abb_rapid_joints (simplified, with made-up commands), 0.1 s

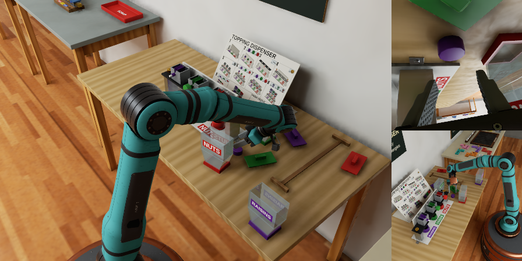R joints 3 13 108 37 88 -134, 656 106 66, -35 62 -71, -87 -50 -1, 54. Base. Camera -52 -683 1000, 41 65 -64, 82 -56 -4
MoveAbsJ [2.7,12.8,108.0,36.8,87.8,-134.1], v10, fine, tool0;
g_MoveTo 53.5;
Set_base [0.0,0.0,0.0];

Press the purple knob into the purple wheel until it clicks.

MoveAbsJ [2.7,13.3,108.4,36.6,87.3,-134.4], v80, fine, tool0;
